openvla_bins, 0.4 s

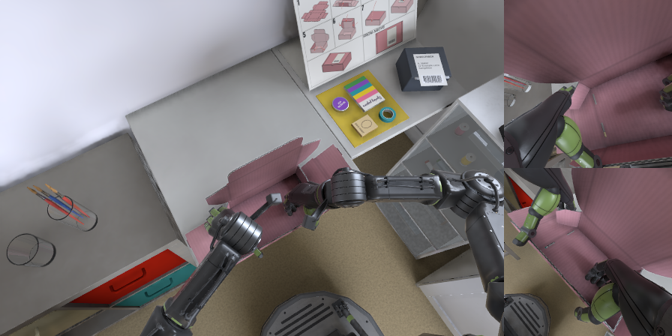R 129 131 888, 9 66 74, -70 -49 52, 56, tips 14 11 125, 21 82 125, 4 82 126, -13 83 122, -28 84 109. L -30 172 869, 24 57 79, 65 51 -57, 96, tips 15 33 109, 20 -128 108, 4 -128 110, -12 -125 110, -29 -120 89. Base. Camera 903, -2 -38 -92

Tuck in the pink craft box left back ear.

128 128 128 128 128 128 174 128 128 128 128 128 128 128 128 128 128 128 128 128 128 128 128 129 134 125 130 125 255 128 127 129 128 127 127 128 128 128 128 128 128 128 128 128 128 128 128
